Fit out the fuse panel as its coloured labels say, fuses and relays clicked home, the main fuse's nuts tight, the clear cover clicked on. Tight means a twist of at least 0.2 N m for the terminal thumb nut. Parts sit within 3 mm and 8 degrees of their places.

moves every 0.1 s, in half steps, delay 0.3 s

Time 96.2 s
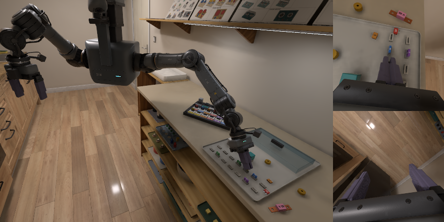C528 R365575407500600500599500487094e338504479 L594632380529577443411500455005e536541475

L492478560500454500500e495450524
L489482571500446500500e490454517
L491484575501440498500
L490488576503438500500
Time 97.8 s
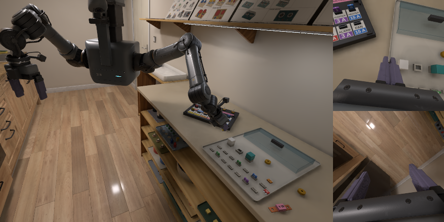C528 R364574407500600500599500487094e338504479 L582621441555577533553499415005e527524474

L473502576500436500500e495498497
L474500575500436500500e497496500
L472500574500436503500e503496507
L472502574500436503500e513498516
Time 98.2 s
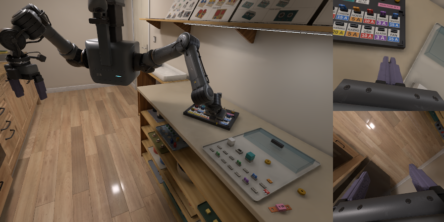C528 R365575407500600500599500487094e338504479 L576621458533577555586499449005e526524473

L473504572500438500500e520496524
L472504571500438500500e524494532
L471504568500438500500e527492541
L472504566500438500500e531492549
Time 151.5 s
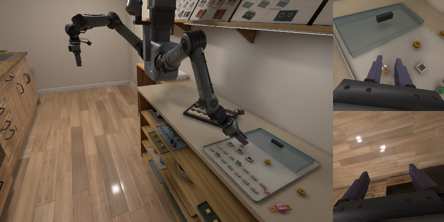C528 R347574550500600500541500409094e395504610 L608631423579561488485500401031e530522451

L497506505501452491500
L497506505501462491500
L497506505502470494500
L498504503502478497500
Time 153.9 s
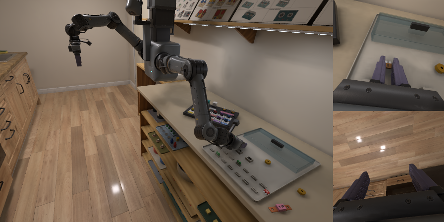C528 R347575550500600500541500409094e395504610 L606637425578549539545500411018e533548443

L498476499499502502500
L498468499498512506500
L498468503496520512500
L491470513493528517500
L484472523493536520500
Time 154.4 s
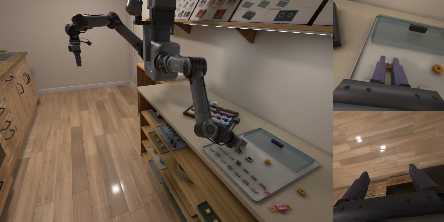C528 R347575550500600500541500409094e395504610 L606633425578551536541500409018e532541444

L478476531494542525500
L475482536496548529500
L472486539500550532500
L469490540501550533500
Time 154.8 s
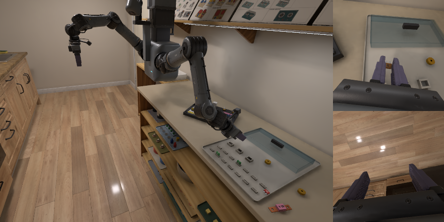C528 R347574550500600500541500409094e395504610 L603627429576564512516500401018e531518454

L468492541504550532500
L469494544508550530500e502448560
L469496544511550530500e476466530
L466496544514550529500e465482507
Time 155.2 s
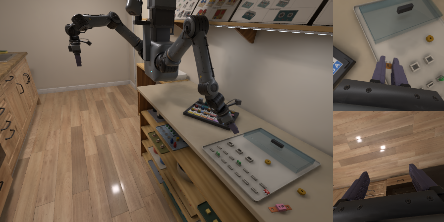C528 R347575550500600500541500409094e395504610 L596625438558580487477500403018e533500470

L466496547515552528500e466496488
L468496548519552526500e471510472
L470498550523552523500e471524458
L469498551524552522500e474538447
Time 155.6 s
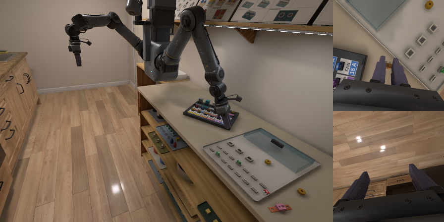C528 R347575550500600500541500409094e395504610 L589624448533592477443500418018e527495473

L471500555525552520500e474550440
L472500556527552517500e479550446
L474502557530552514500e484536464
L475502559532550510500
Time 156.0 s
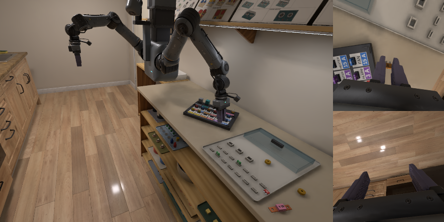C528 R347575550500600500541500409094e395504610 L582623459510598485416500446018e521502463

L474504560533550509500
L475504559533550506500
L478504558530550502500
L479504557530550499500
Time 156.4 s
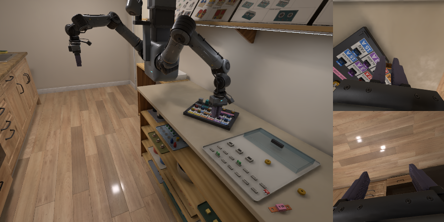C528 R347575550500600500541500409094e395504610 L576623472499600506402500483018e516509456

L479504557532550496500
L482506553532550493500
L485508548526546491500
L489510539521540491500
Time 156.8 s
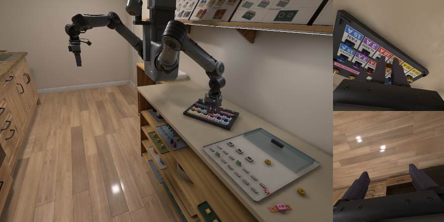C528 R347575550500600500541500409094e395504610 L571624484506596528402500521018e504514451

L494512525519532491500e463512496
L498512513513524492500e477508498
L501514506506512495500e492508497
L500516503
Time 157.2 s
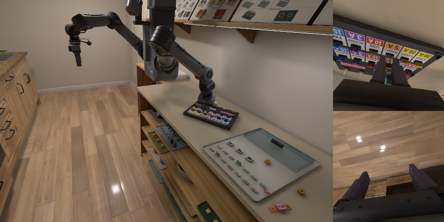C528 R347574550500600500541500409094e395504610 L568626493523589540413500550018e493519449

L500510500500500500500
L498504499
hold
hold
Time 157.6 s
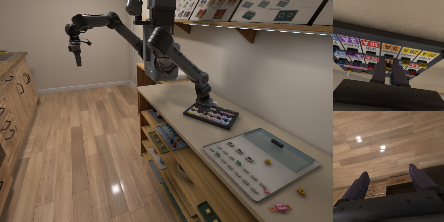C528 R347575550500600500541500409094e395504610 L568629494527587541416500555018e493520448

L501504498
L501510498
L500510500
L500508500
L500508500
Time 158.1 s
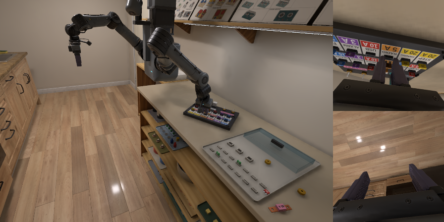C528 R347575550500600500541500409094e395504610 L568630494527587541416500555018e493521448

L500508500
hold
hold
L500510503
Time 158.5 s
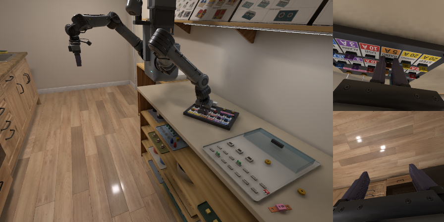C528 R347575550500600500541500409094e395504610 L568631494527587541416500555018e494521448

L500512503
hold
hold
L500512503
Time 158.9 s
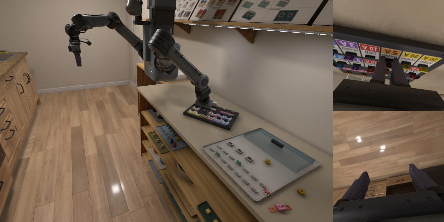C528 R347575549500600500541500409094e395504610 L569632494527587542416500555018e494521447

L500516503
L500520503
L500522503
hold
hold
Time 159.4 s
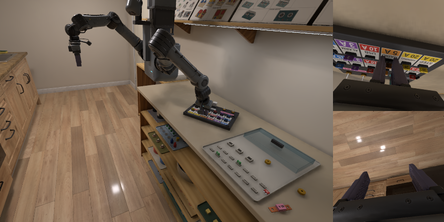C528 R347575549500600500541500409094e395504610 L569633494528586542416500555018e495522447

hold
L500508500499500502500
L500502500500500500513
hold
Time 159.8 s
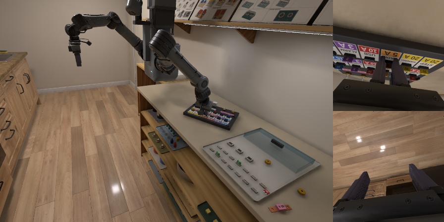C528 R347575549500600500541500409094e395504610 L569633494528586542416500554018e495522447

hold
hold
hold
L500500500
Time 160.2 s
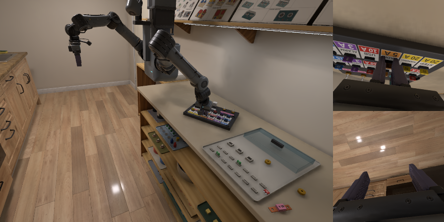C528 R347575550500600500541500409094e395504610 L569633494528586543416500554018e495522447

L499498502
L500486500
L502472494
L505470472495496504500
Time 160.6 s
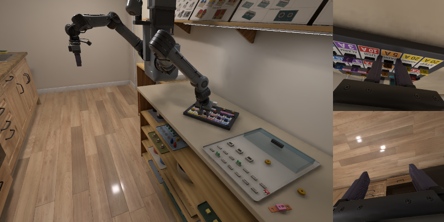C528 R347574550500600500541500409094e395504610 L569633494528586542416500554031e495522447

L512476445490490507500
L517482417484484508500e519480508
L521488397480482511500
L524492387477478511500
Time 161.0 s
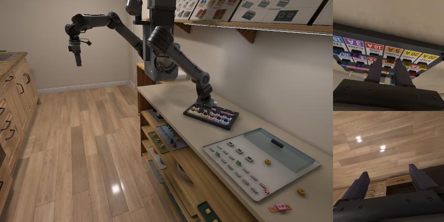C528 R347574550500600500541500409094e395504610 L570627487524589540414500551031e494517450

L526496381475476511500
L527498379472476512500
L527498379470476511500
L527500379470474508500
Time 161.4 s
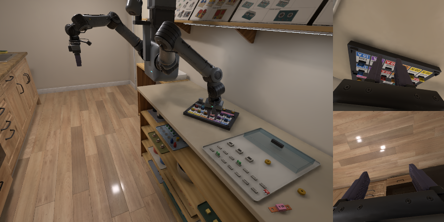C528 R347574550500600500541500409094e395504610 L575625463511596527407500537031e504513452

L526502376469474505500
L528502375468474504500
L528502375468476504500
L529502376469476502500
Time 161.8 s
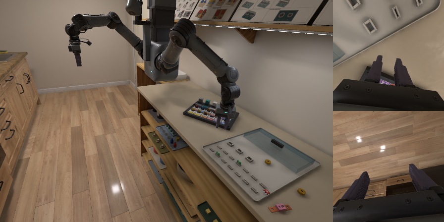C528 R347575550500600500541500409094e395504610 L581625436501600507402500518031e521510456

L531504377467474501500
L531506377467474498500
L532506376468474497500e533540489
L532506376467476494500
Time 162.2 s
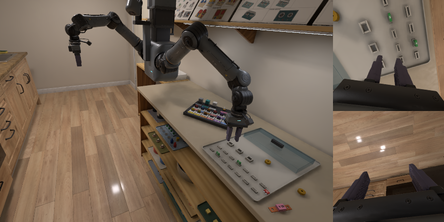C528 R347574550500600500541500409094e395504610 L587625409500599484400499499031e534514458

L532508376467476494500
L534510377469474492500
L533514381470474491500
L531518394471476489500
